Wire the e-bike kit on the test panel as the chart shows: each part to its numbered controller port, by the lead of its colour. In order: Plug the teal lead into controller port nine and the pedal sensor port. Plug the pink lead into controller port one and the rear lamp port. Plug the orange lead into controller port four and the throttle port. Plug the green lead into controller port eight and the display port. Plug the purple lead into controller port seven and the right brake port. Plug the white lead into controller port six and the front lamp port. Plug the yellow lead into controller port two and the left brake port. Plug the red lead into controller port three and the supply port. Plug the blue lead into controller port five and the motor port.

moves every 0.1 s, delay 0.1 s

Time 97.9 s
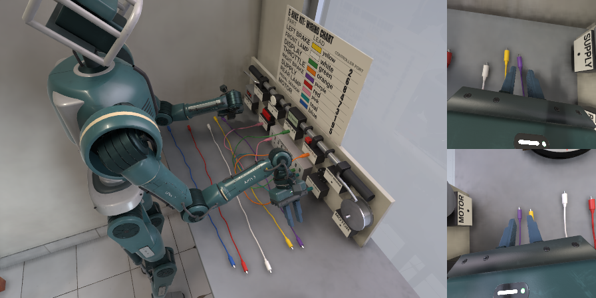C544 R558704374528581448412500453023e478686380 L502712524485580558597500524023e438684491

R507523498501505500500 L497509506499484500500
R505520498500503500500 L498508505500487500500
R504515498500502500500 L498506504500490500500
R502507499
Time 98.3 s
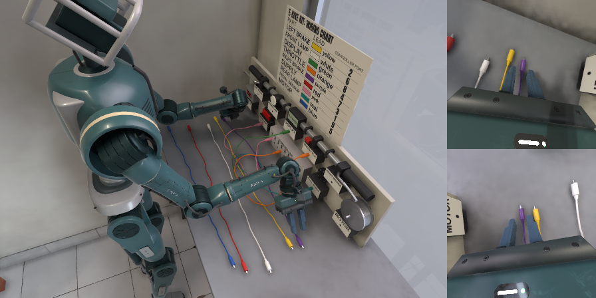C544 R563715372521582447407500463023e480685382 L501717527471582550587501549023e443681490

L499501501
hold
L500500500500500500500
hold
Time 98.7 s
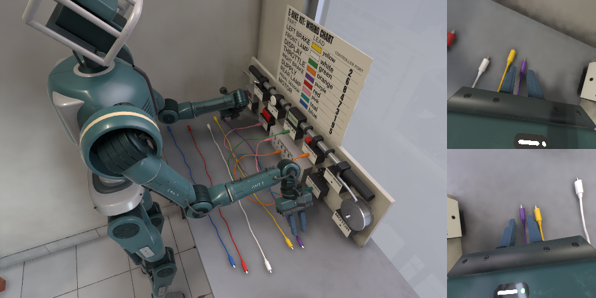C544 R563717372521582447407500463023e481684382 L500717528469582549585501553023e444681490

R500501499 L500501501
R501504494500502500500 L499504506
R502508488500503500500 L498508511500501499500
R503511489500503500500 L498512510
R502514493500502500500 L498515506
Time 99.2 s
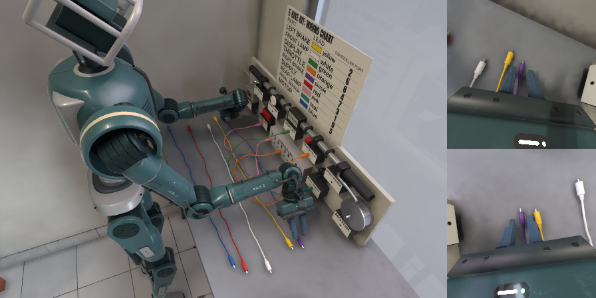C544 R564719369520582446406500466023e481684381 L500720531470582549585500552023e443681490

R501513497 L499513502
R500510498 L499509501
R500505499 L499505500
hold
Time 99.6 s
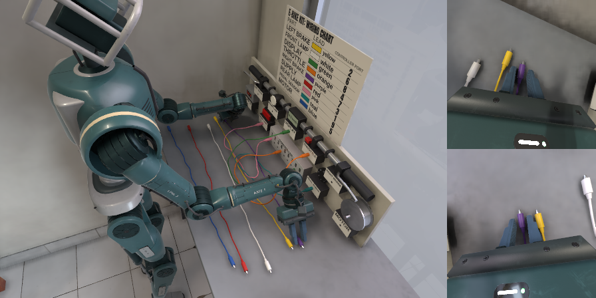C544 R564724368519582446406500467023e481684380 L499724532470582549585500552023e442681491

R500503500
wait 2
R499502500
R499502499500501501477 L500501500500500500477
hold
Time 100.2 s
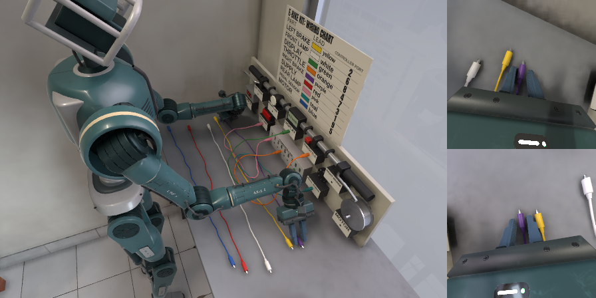C544 R564724368519582446406501467023e481684380 L499724532470582549585500552023e442681491

hold
hold
R499502500
Le501500496
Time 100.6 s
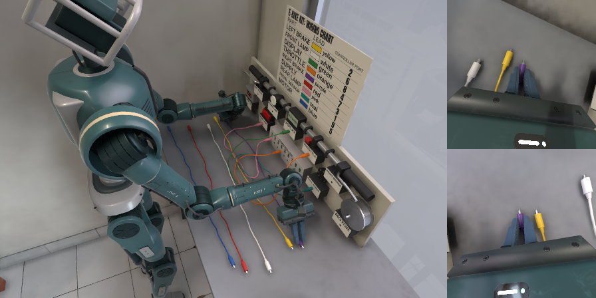C544 R564724368519582446405500468011e481684381 L499724532470582549585500552011e442682491

Le503501488
Le504501482
L501501500500501500500e505500481
R498499500500499501500 L500499499499503500500e501501486
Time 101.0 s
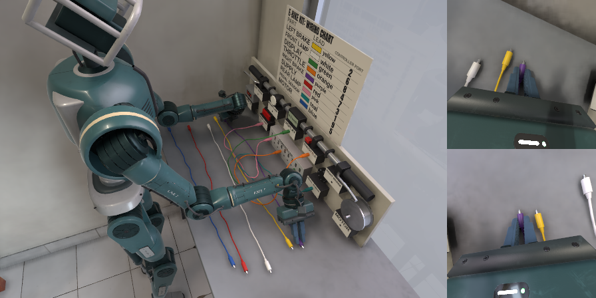C544 R564724368519582446405500468011e482684381 L499724532470582549585500552011e443682487

R497494500500498500500 L500496498499506500500e496503492
R496488500500496500500 L500491498500509500500
R494483500500494500500 L499488498501513500500
R487483498500493500500 L498487498500516500500
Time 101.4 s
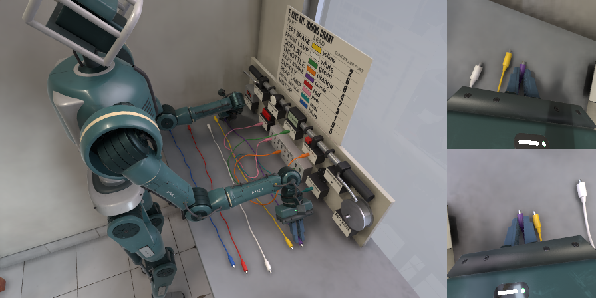C544 R563721368520582446406500465011e480685380 L499723531474582551589500546011e442683482

R479485495500492500500 L497488497500518501500
R473489491500492500500e473514483 L495489497500519501500e479511495
R470492489500493500500e471513481 L493492496501519500500
R468494489500493501500 L487493493502518500500
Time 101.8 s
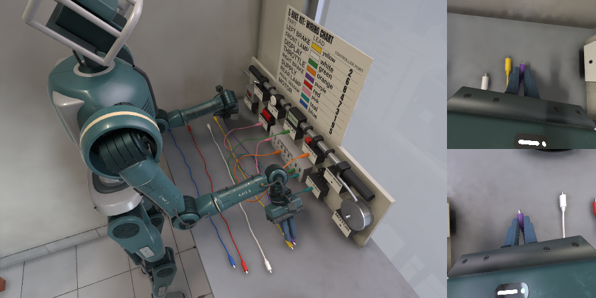C544 R554714365527582449412500453011e471690375 L498717530489582556598500518011e434687481

R467495488500493501500 L480492490504519501500
R467496488500494500500 L469491486504518500500
R467497488500494500500 L461492481503517500500
R468496490500492500500 L455493478503516500500e437507498
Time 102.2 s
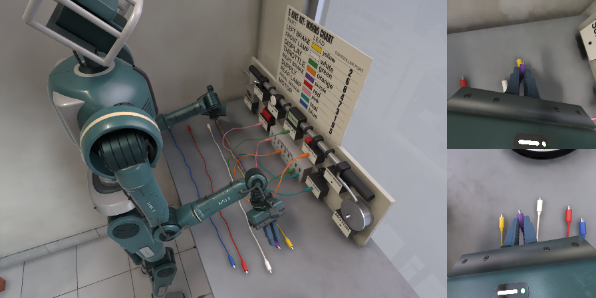C544 R540712361532582452417500445011e457694368 L487713525506579561600499491011e418693480

R471494493500490501500 L454494477503514500500
R477492497500489501500 L463495472502514500500
R484491501500489500500 L478494466501515500500
R492490505500488500500 L503494463501514500500e487498500
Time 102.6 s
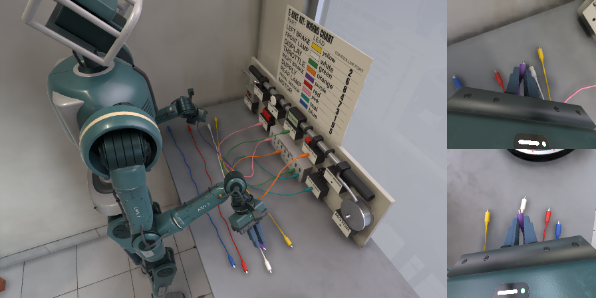C544 R529709359538582457426500433011e444694361 L471710514520577561595500469011e392695478

R497490508500488500500 L526495462500513500500e516502507
R502489511500488500500e503499489 L533497460499514501500e527503514
R506489513501488500500 L528497457499516501500e523502515
R510487515501487500500 L521497454498517501500e521500516
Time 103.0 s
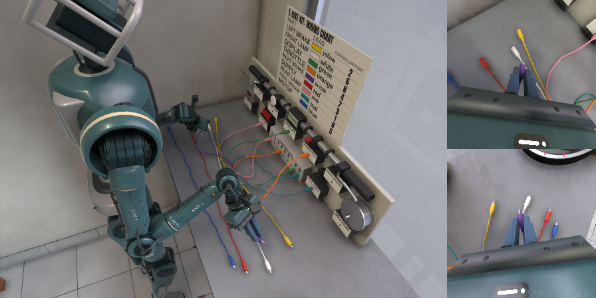C544 R528704362546582465439500421011e441694356 L480708497531577556587500450011e394695480

R512487516500487500500 L521497449497518501500e525499513
R514487517500488500500 L522498448497517502500e529499505
R516487518500488500500 L522498448497516503500e533499498
R517486519500488500500 L526497449497515503500e536497492
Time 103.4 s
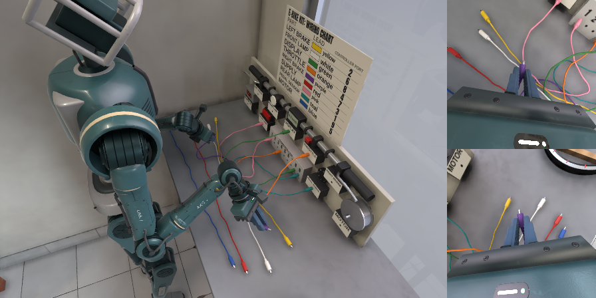C544 R532700369550582472452500412011e447693355 L488707479541579546574500433011e404694485

R516487519500488500500 L530497452497513502500e539495489
R516487519501487500500 L534497453498513501500e541492488
R516487518501488500500 L535497454499513501500e540490486
R514488517500489500500 L534496456499509501500e541486486
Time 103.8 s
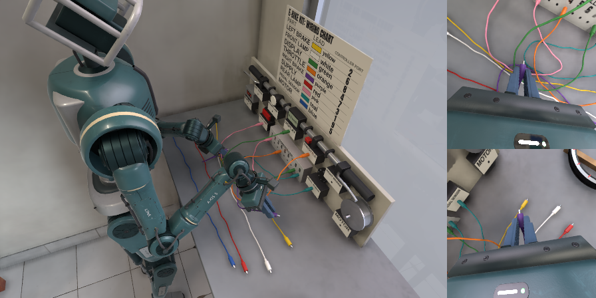C544 R540693377555582483471500404011e457693356 L502706456547582533557500418011e420693481

R512490515500491500500 L531497460499502500500e545482488
R510492512500492500500 L527497467499498500500e542481490
R507494509501494500500 L521498475499497500500e529484487
R504496505500496499500 L512498484e515491489
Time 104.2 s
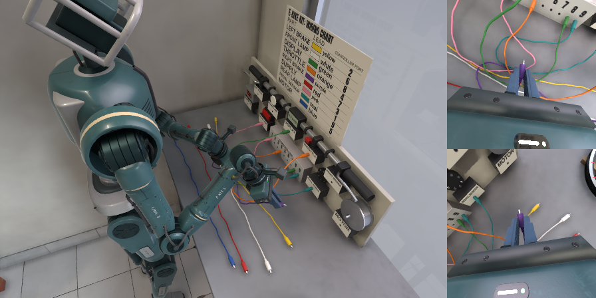C544 R545690383556582490483500401011e464691357 L514705440548582531554500416011e438686475

R502498502 L504499493
R501499501500500500500
hold
hold
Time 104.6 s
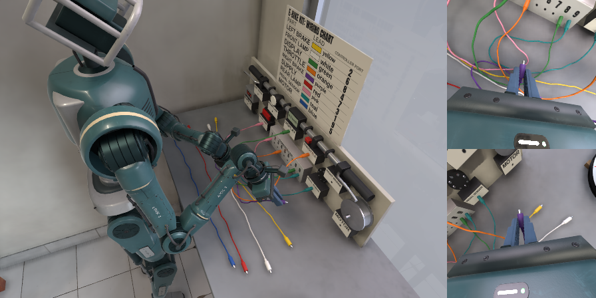C544 R545689384557582492486500401011e466691358 L516704437548582531555500417011e442683473

hold
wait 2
Le504497504
Le509494510
L501500501e512492513
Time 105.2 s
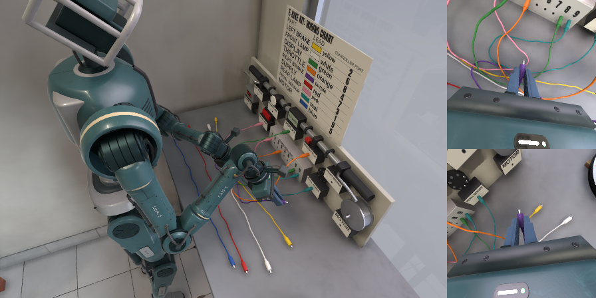C544 R545689384557582492485500401011e466691358 L516704437548582531555500417011e442683473

Le509495509
hold
hold
hold
hold
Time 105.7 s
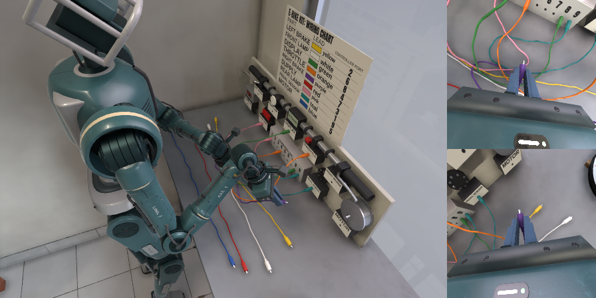C544 R545689384557582492485500401011e466691358 L516704438548582531555500417011e446681477

B500499500
B500495500
R500500499 B500487500
B500478500
R500501498 B500472500
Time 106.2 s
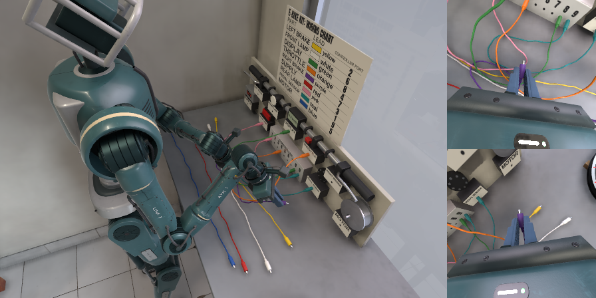C544 R546689383557582491485500401011e467691356 L517704436548582531555499416011e446681475

B500469500
B500469500
B500472500
B500478499
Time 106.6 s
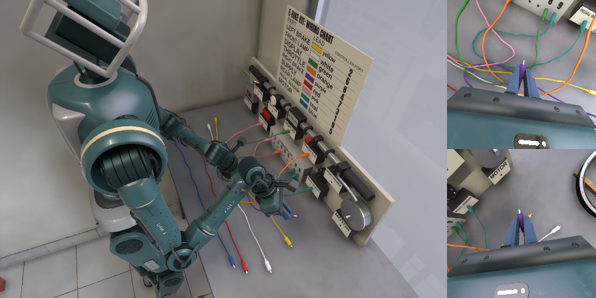C544 R551689371557582492485500401011e471691344 L522704424548582531555500416011e451681463

B500485499
hold
hold
hold
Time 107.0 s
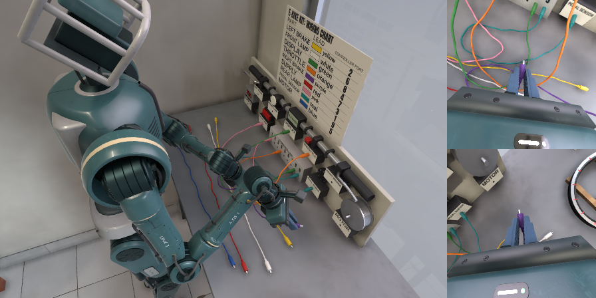C544 R553689364557582492485500401011e473691337 L524704417548582531555500416011e454681457

hold
hold
hold
hold
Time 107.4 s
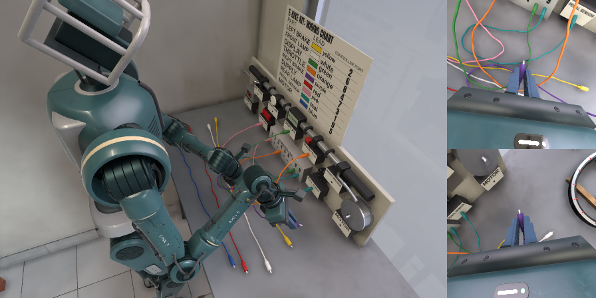C544 R553689364557582491485500401011e473691338 L524704418548582531555500416011e453681457

hold
hold
R508498507500496500500 L510502506501502500500
R517496514500491500500 L522505513502503501500
R526494521500486500500 L533508519502505502500
